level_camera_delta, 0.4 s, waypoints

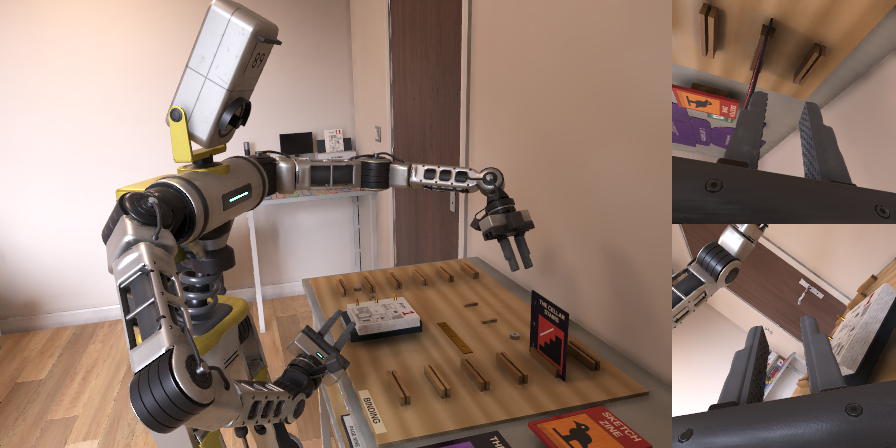R -11 471 916, 53 -31 79, 71 67 -21, 26. L 400 418 1054, 19 82 -54, 94 0 33, 26. Base. Camera 604, -1 27 96, 100 5 0

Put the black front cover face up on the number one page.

R500500501500500500500 L500500500500500500500 B500500425
